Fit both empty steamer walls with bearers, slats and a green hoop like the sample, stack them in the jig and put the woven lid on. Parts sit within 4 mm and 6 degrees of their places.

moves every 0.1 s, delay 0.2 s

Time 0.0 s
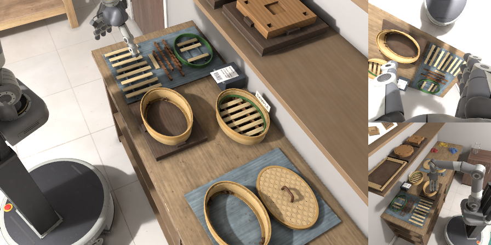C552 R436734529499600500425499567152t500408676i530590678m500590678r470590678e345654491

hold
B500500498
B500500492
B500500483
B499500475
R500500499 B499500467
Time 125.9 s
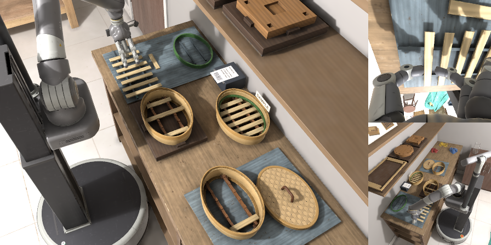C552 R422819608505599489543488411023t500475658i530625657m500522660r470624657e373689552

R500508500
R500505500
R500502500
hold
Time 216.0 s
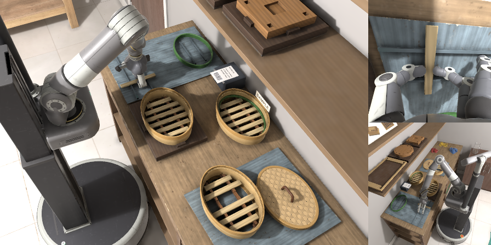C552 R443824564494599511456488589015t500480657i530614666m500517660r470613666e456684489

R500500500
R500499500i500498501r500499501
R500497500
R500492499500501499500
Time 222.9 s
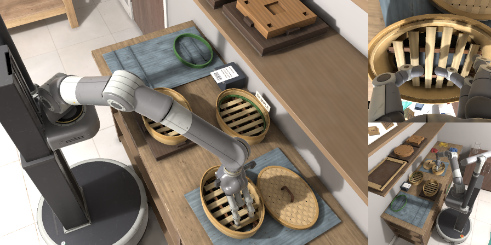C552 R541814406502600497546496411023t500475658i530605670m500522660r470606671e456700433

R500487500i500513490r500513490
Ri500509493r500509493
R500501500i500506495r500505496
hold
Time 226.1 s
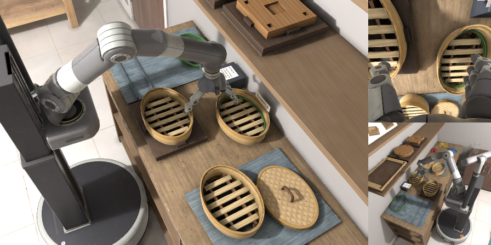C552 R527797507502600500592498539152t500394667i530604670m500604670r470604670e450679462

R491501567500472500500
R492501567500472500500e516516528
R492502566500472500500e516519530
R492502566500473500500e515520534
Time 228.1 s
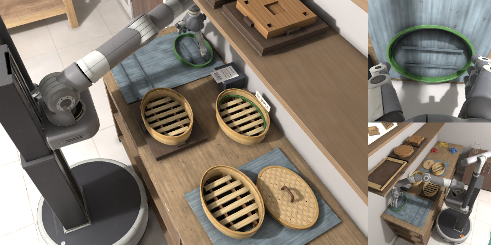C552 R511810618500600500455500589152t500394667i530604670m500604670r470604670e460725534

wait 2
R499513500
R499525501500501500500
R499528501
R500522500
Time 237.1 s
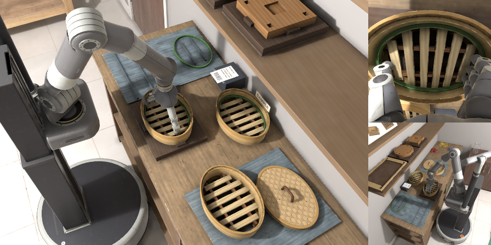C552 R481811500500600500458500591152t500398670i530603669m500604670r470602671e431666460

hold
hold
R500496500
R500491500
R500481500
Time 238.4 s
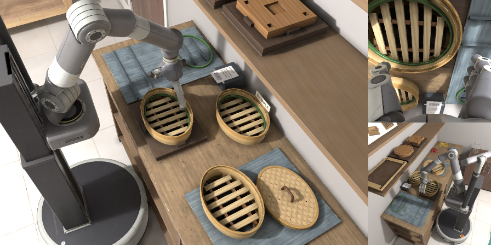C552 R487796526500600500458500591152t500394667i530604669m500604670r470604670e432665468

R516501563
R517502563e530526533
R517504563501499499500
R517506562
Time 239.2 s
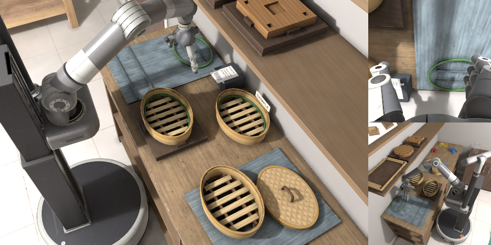C552 R501799582499600499457500590152t500394667i530604669m500604670r470604670e457688500

R515512554
R514515548
R513518542501499499500
R510519530
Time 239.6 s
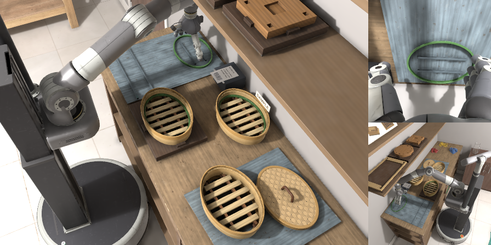C552 R507804607499600499457500590152t500394667i530604669m500604670r470604670e459706523

R506518517
R504511506501500499500
R502504501
hold
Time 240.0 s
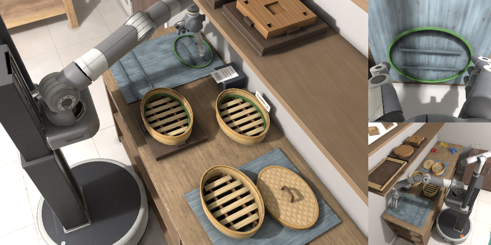C552 R510813619499600499456500590152t500394667i530604669m500604670r470604670e457724537

hold
hold
hold
hold
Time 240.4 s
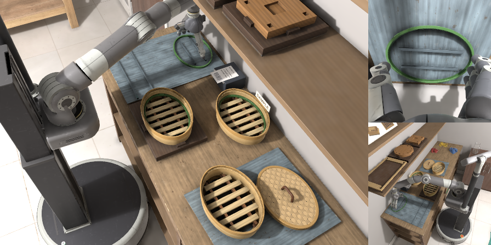C552 R510813619500600500456500590152t500394667i530604669m500604670r470604670e457725538

R501512500
R501525500
R500528500
R500522500
R500512499
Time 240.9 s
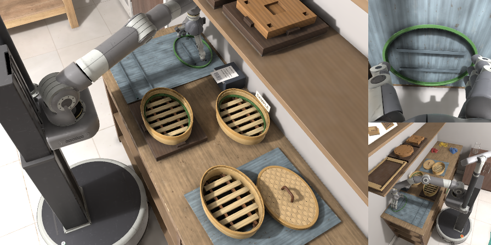C552 R510818619500600500456500590152t500394667i530604669m500604670r470604670e458728538

Rt500496497i500504497m500504497r500504497
Rt500493495i500506495m500507495r500507495
Rt500494495i500506494r500507494
Ri500504496r500504496
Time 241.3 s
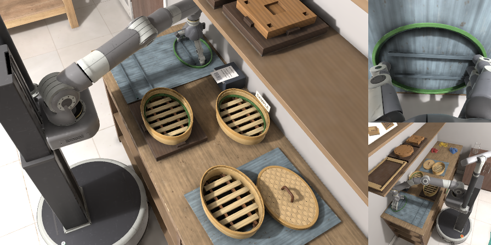C552 R510824619500600500456500590152t500393667i530607668m500605669r470606668e458730538

Rt500495496i500504497r500504496
Rt500494496i500504498r500504497
Rt500494496r500505497
Rt500493495
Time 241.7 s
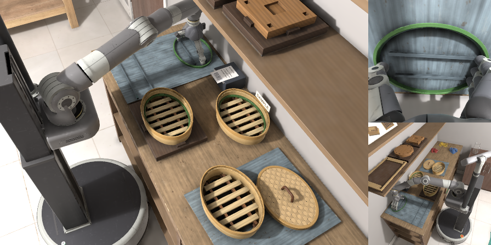C552 R510825619500600500456500590152t500391664i530609664m500611665r470609665e458730538

Ri500505497
Rt500492494r500506497
Rt500491494i500506497
hold
Rt500490493i500507496r500507496
Rt500490492r500508495
Rt500489492i500508495
R500499500i500509495r500509495
R500498500t500488492i500509494r500509494
R500495500t500488491i500510493r500510493
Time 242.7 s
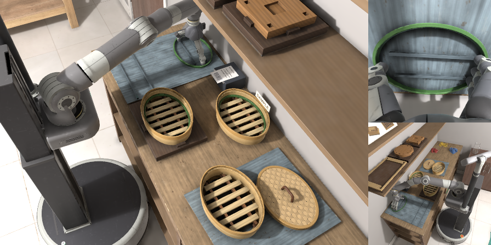C552 R510824619500600500456500590152t500390663i530608666m500611665r470608666e458730538

R500491499500501500500t500487491r500511493e502497497
R500482497t500487490i500511492r500512492
R501471492500503500500i500512492
R503461478500509500500t500486489r500513491
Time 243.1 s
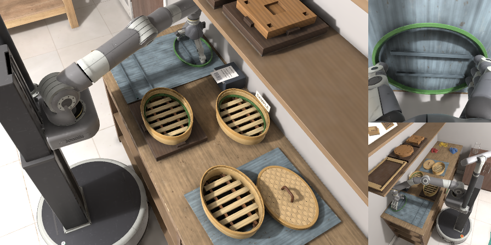C552 R510822619500600500457500590152t500390664i530608666m500611665r470608666e459730538

R505458460500516500500i500513492r500513491
R507464446501522501500t500485488i500513492r500513491
R508472439501525501500t500484487i500513491r500514491
R509479436500526501500t500483486i500513490r500514490e500460450
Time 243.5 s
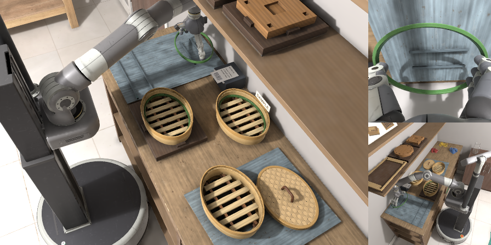C552 R512807609501600500470500595152t500390664i530608666m500611665r470608666e460714528

R509484434500526501500i500514490e497466452
R509488433500527501500e493469456
R509490433500527501500i500514490
R509492433500527501500r500515489
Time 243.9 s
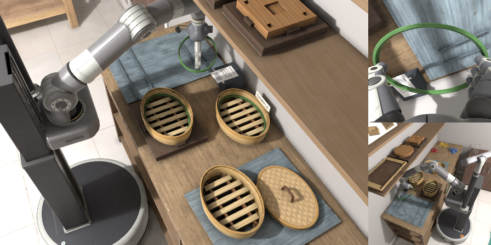C552 R516797582501600502509498600152t500390663i530609665m500611665r470609665e460694505

R509494432500527501500i500515489
R509495433500527501500t500487491i500509494m500499500r500510494
R509496433500527501500t500492495i500503498r500503498
R509498433500527501500t500494496i500502499r500502499e488487472
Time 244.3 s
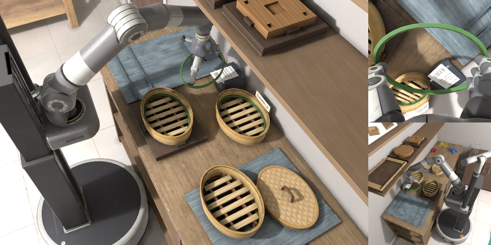C552 R520793552502600502549497587152t500391663i530609665m500611665r470609665e454682488

R509499433500527500500t500495497i500502499r500502499e489490474
R509500433500527500500e489491477
R509500433499527500500e490493480
R509501434499527500500
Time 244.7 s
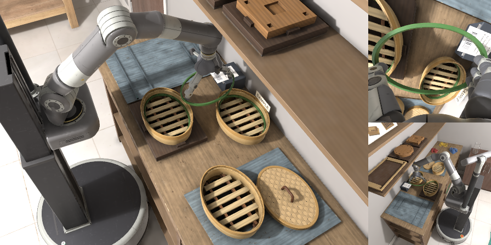C552 R524792526502600502577497563152t500389663i530608666m500610665r470608666e449676476

R509501433500527500500
R509502433500527500500
R509503433500527500500
R509504434499527500500
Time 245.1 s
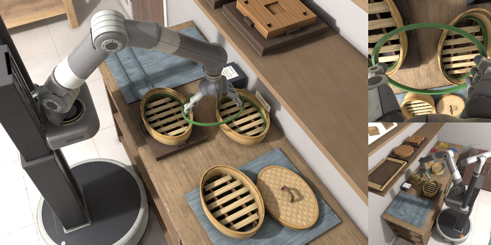C552 R529793493503600501598497521152t500389663i530607666m500610665r470607666e445674467

R509505434499527499500
R510505433499527499500e504508479
R509505433500527499500
R509507433500527499500
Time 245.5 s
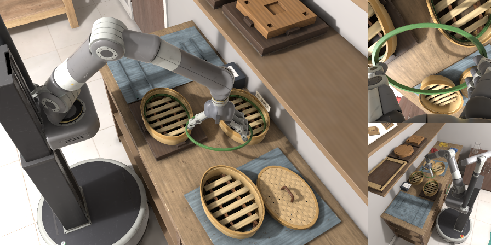C552 R533794463503600499598497478152t500389663i530607666m500610665r470607666e445675460

R509507434499526499500
R509508435499526499500
R509510435499526499500
R508511442499524500500
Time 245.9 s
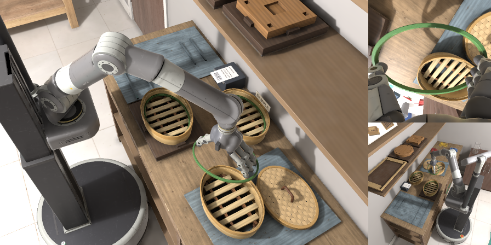C552 R538797434503600498580496440152t500389663i530607666m500610665r470607666e449682451

R507511452499520499500
R505510466499513499500
R502509479499508499500
R501505491499504499500
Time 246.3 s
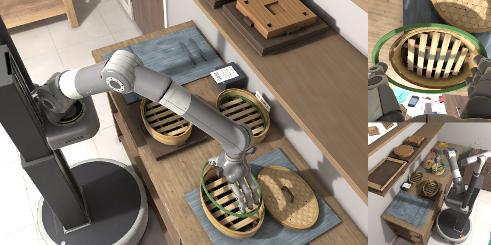C552 R542802408502600496553496416152t500389663i530607666m500610665r470607666e456692443

R501501498
hold
hold
hold
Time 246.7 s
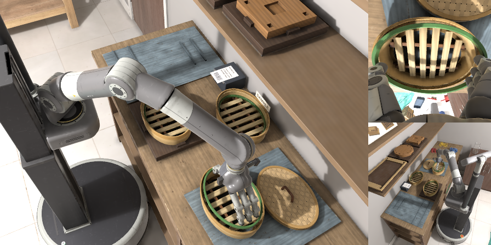C552 R542805402502600496546495411152t500389663i530607666m500610665r470607666e457695441

hold
hold
R501507500
R501514500
R501513500
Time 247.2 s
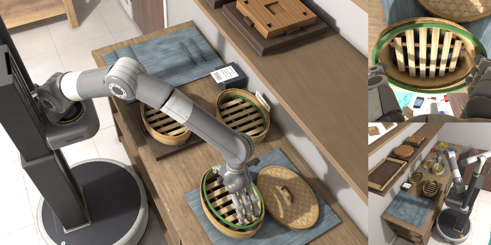C552 R542805402503600495547495412152t500389663i530607666m500610665r470607666e457695441

R500507501
R499503502
R499501502e497499498
R499500503
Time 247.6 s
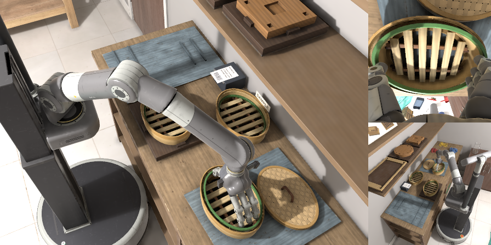C552 R543809402502600495547495412152t500389663i530607666m500610665r470607666e459697441

R498500502
R499502502501500500500
R500504500502500501500
R500504499503500502500
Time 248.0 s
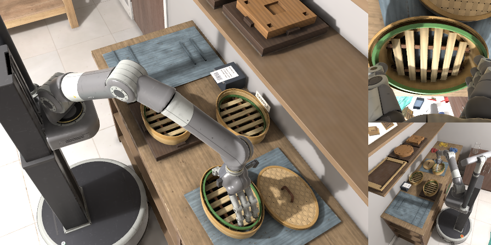C552 R542810403503600495547495412152t500389663i530608666m500610665r470608666e458697440

R500504499
R500502499502500500500
R500502500
hold
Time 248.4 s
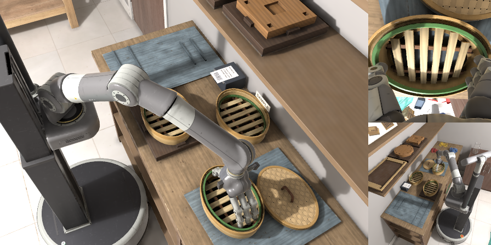C552 R542812403501600499547498412152t500389663i530608666m500610665r470608666e459700439

R501500500
hold
hold
R500500500500500501500
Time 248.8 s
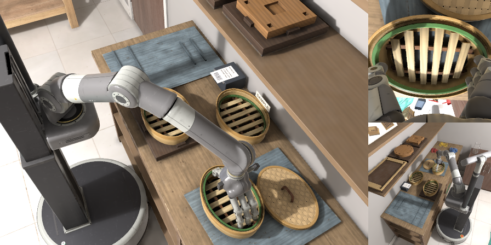C552 R542812403501600500547499412152t500389663i530608666m500610665r470608666e459700438

hold
hold
hold
R499506500
R500513500
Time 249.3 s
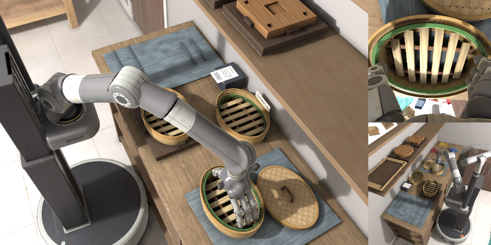C552 R542812403500600500547500412152t500389663i530608666m500610665r470608666e460701438

R500515500
R500512500
R499507500
R500502500t500498499i500501500m500497503r500501500
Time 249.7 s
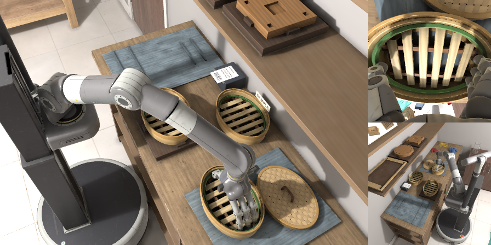C552 R542816403500600500547500412152t500389663i530608666m500610665r470608666e461703437

Rt500504502i500498501m500494504r500498501
R500498500t500512507i500493504m500490506r500493504
R500497500t500518509i500490505m500488506r500490505
R500496500
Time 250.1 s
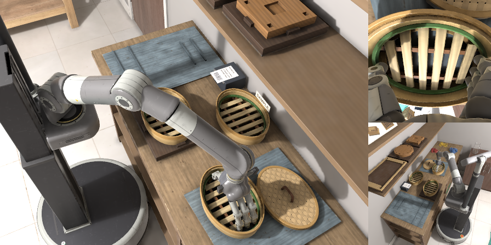C552 R542818403500600500547500412152t500390664i530607666m500607667r470607667e461704437

R500496500t500511505i500494503m500494503r500494503
R500498500t500507504i500497502m500496502
Rt500505503i500497502r500497502
R500500500t500485494i500507498m500509496r500508497
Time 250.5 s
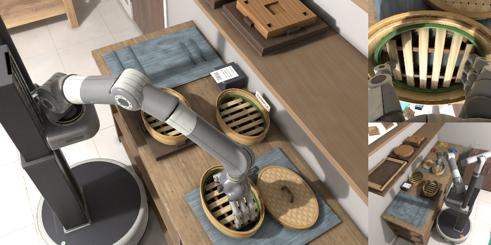C552 R542817403500600500547500412152t500406672i530598671m500596673r470598672e461703437

Rt500481491i500508497r500508497
Rt500482491
Rt500495497
Rt500501501
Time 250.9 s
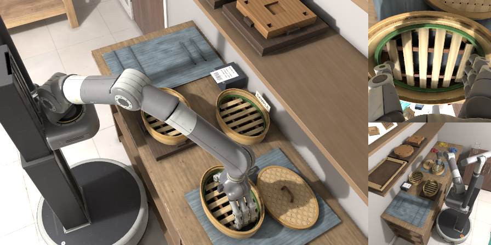C552 R542817403500600500547500412152t500397669i530602671m500601671r470602671e461703437

Rm500501500
Rt500502501
hold
hold
R500496500
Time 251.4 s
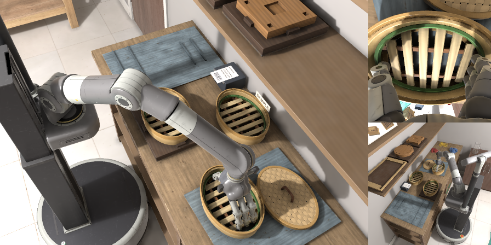C552 R542817403500600500547500412152t500393667i530604670m500604669r470603670e461703437

R500490500
R500481500
R499473500500502500500
R500468500500514500500
R500468500500528500500t500504503i500497502m500495503r500496502
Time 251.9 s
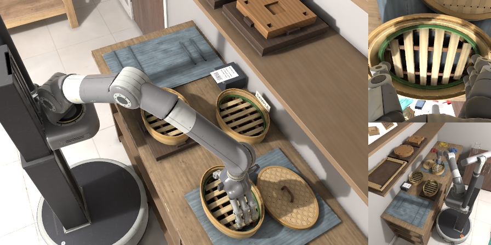C552 R542812403500600500547500412152t500394667i530604670m500604670r470603670e460701438

R501475500500537500500t500512508i500489507m500487508r500489507
R501484500501541500500t500513508i500489507r500489507
R501489500501542500500t500515506i500489506m500489505r500490506
R500492500500542500500t500513503i500489503m500488502r500489503
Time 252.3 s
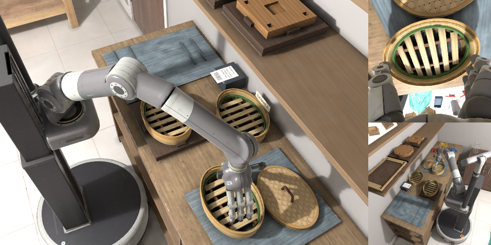C552 R543800403501600499519499402152t500395669i530602671m500602671r470602671e458696443

R500494500500542500500t500507501i500490502m500489501r500489502
R500496500500542500500t500499499i500487500m500487500r500487500e504501506
R501500499500537500500t500495500i500489500m500495500r500490500
R501503499500531500500t500504500i500496500m500495500r500497500
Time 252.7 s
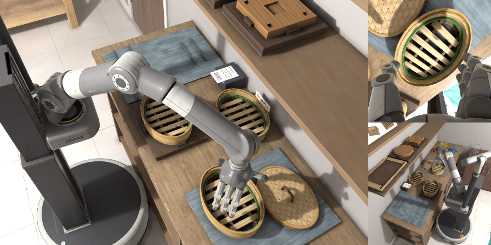C552 R543795403500600500448500415146t500414676i530585678m500583678r470585678e460695447

R501506501500521500500t500512500i500498500r500498500
R500508500500513500500
R499506499500506500500t500501500i500498500m500498500
Rt500505502i500494501m500494501r500494501
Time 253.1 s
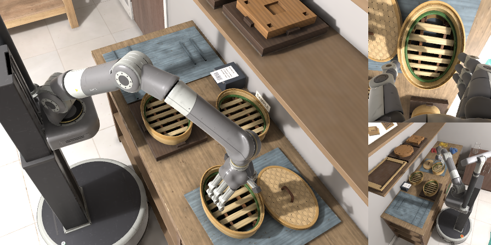C552 R543796403500600500415500448136t500416677i530576678m500575678r470576678e462696449

R500500501500500500500t500502500i500500499m500499500r500501500
Rt500508501i500497501m500497501r500497501
Rt500501498i500502499m500503499r500502499
Rt500502500i500499500m500501500r500499500
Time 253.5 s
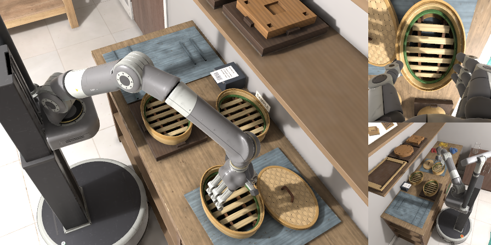C552 R543798403500600500412500453126t500422677i530572678m500572679r470573679e462697450

Rt500498499i500502500m500503500r500502499
Rt500499499
Rm500501500
hold
R500502500
R500509501500501500500
R500518501
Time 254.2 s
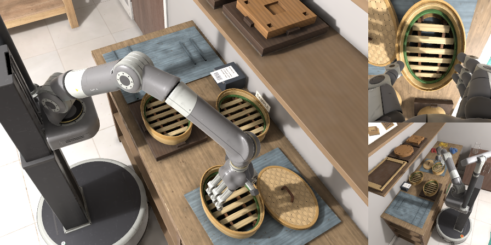C552 R543798403500600500412500453127t500424676i530574678m500574678r470574678e462697450

R500523501
R500524500
R500521500
R500515500
